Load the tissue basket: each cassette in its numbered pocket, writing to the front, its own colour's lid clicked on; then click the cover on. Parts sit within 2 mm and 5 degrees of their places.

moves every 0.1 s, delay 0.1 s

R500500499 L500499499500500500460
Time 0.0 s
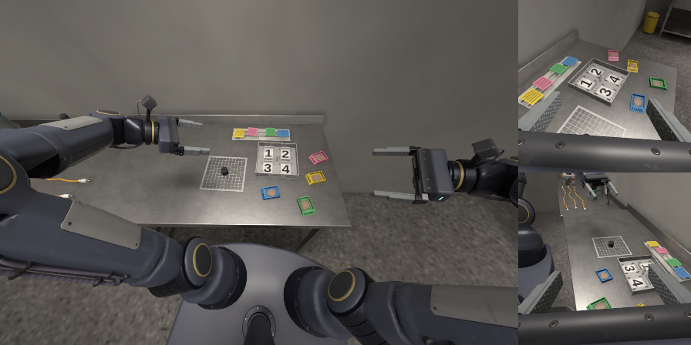C555 R574587312411534531527484595110e584532237 L459596351583546532536501407110e428531266

R506502503499504499500 L507503497500501501460
R517507510497509498500 L517509494499502502460
R529513518496515497500 L530518490498503504500
R539520524494520496500 L540525487498504505460
R545527527492523495500 L545531485498505506469
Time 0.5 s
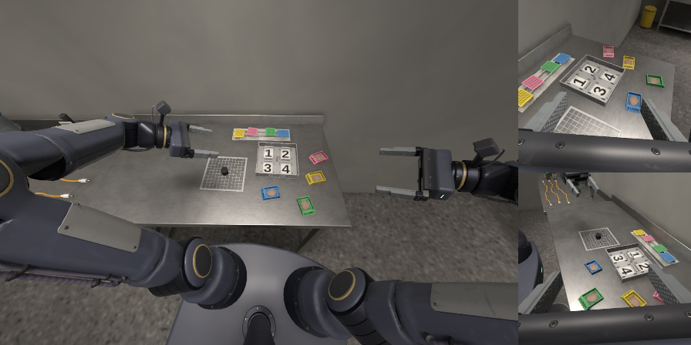C555 R585593319421540546545488589110e586532240 L470603348582551528532501405080e428531266

R545533527492524496500 L545535485498505506500
R544537526492523497500 L543539485498505506500
R543539524492522497500 L542541485498505506500
R540540522492521497500 L540543486499505506500
R535540520493519498500 L538543487499504506500
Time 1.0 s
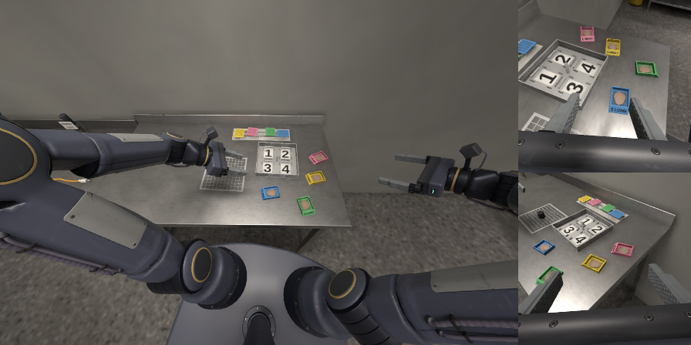C555 R607612332445552565575496566110e593536249 L493624341578560519523500403063e429533278

R529535516494515499500 L535544488499504505500
R521526511496511500500 L532543489499504504500
R512516506497507500500 L526537490499503504500
R505507502 L520528492499502503500
R500500500500501499500 L512517495500501502500
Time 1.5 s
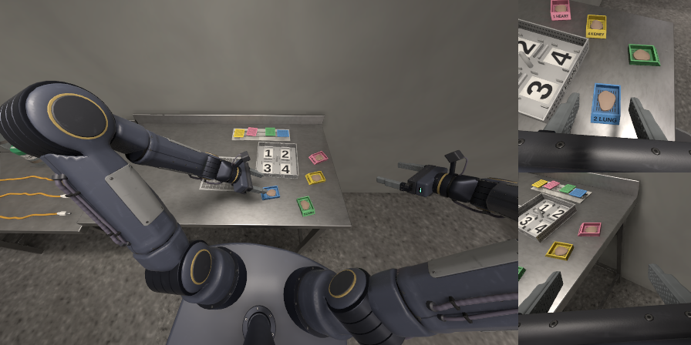C555 R617624337457557570585501552110e598539255 L508643336574566513517500401063e433538297

R499499499
hold
hold
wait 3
R498498499 L499499499
hold
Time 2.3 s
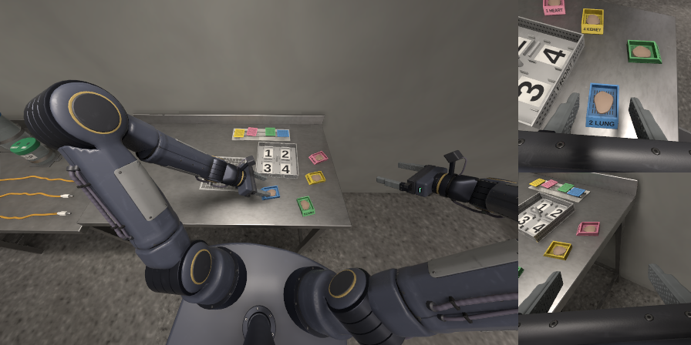C555 R617624338458558570586500552110e598539255 L510646335573567513517500401063e434540303

hold
L499499499
hold
L502501499
L512506501
L521513503
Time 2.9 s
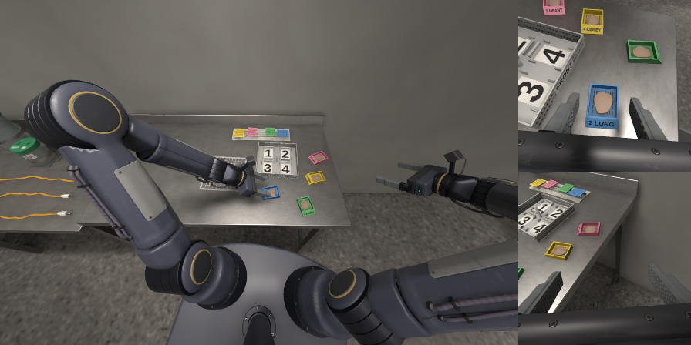C555 R617624338458558570586500552110e598539255 L511647335573567513517500401063e434541303

R500499499 L519520503
L512524502
L504521500
L500516499500500500500
L499508499
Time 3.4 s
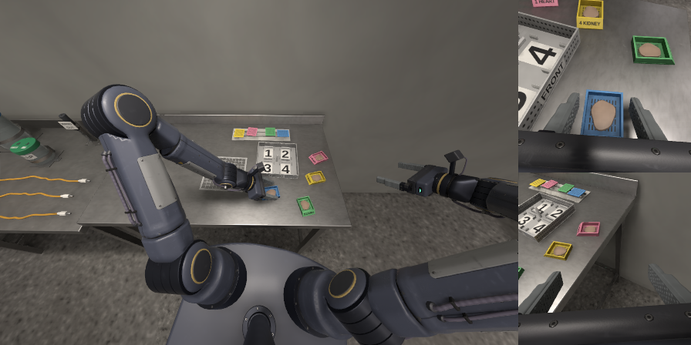C555 R617624337458558570586500552110e598539255 L518657336573567512517500401063e437549316

hold
hold
L499500499500500500485
hold
hold
hold
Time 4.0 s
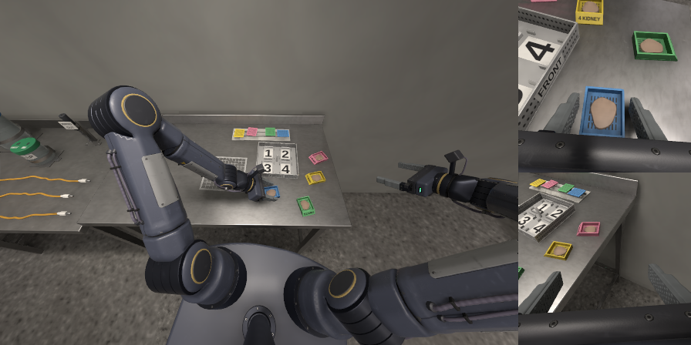C555 R617624337458558570586500552110e598539255 L518659336573567512517500401052e438551318

hold
L500499499500500500495
L500496499
L499484499
L500471502500498500500
L503459510500492500500
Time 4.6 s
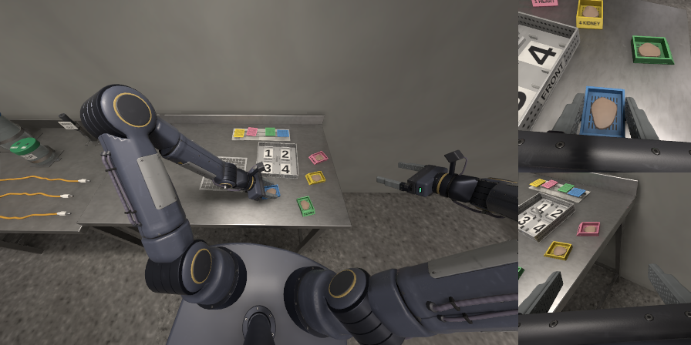C555 R617624337458558570586500552110e598539255 L518654336573567512517500401051e437549316

L507455518500487499500
L509467522500484499500e506483477
L509483523500482500500e516489489
L508492522500482500500e528489492
L507493522500482500500e538487487
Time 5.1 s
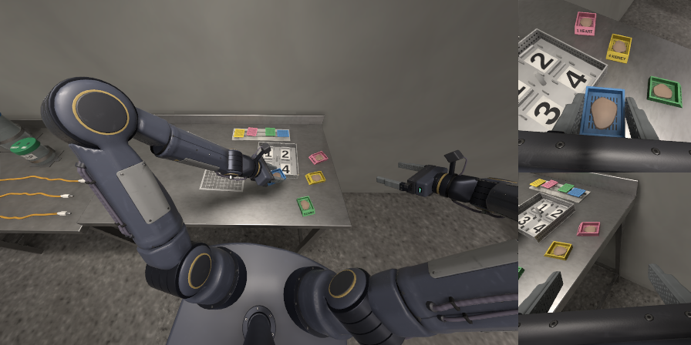C555 R617624337458558570586500552110e598539255 L522639346568567530541499409051e439539303

L508493525500480500500e548487484
L508496527500478500500
L508496529500477500500
L509499532500475500500
L511502537500470501500
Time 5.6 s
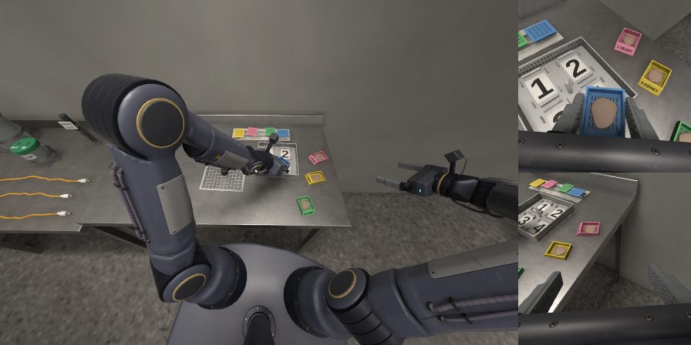C555 R617624337458558570586500552110e598539255 L527637363549568555575499434051e470534294

L512504539501467501500
L513507541502465500500
L511510538502467500500
L508511531501473500500
L505509521500481500500
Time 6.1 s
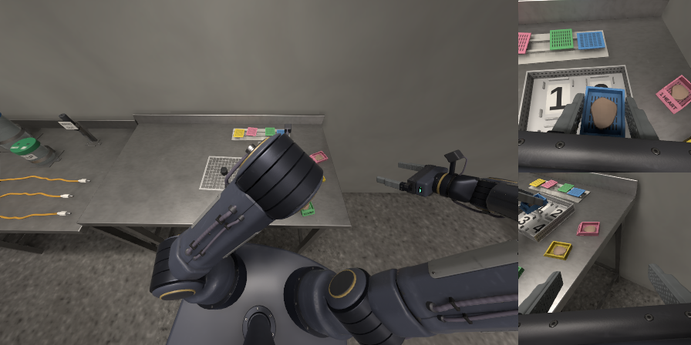C555 R617624337458558570586500551110e597539255 L533641382512567573599500483051e512551281

L501506510500490500500
hold
hold
hold
hold
hold
